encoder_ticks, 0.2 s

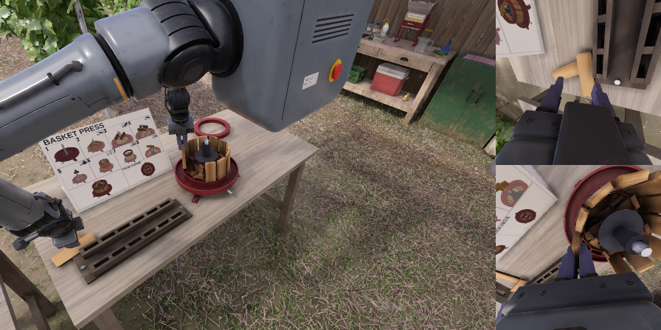R joints 68 8 -101 78 -71 -19 9, 424 0 985, 0 0 -100, -50 -87 0, 11. L joints 33 73 -95 90 -1 -11 -13, 367 465 890, 45 -10 -89, -85 25 -46, 56. Torso joints 655. Base. Camera -317 477 1610, 49 -60 -63, -73 -68 8
2817,2135,900,2935,1236,1832,2155,11,2423,2880,968,3071,2035,1925,1899,56,655,0,0,2048

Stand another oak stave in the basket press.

2816,2134,900,2933,1235,1834,2154,0,2444,2867,962,3012,1976,1903,2095,56,656,0,0,2048
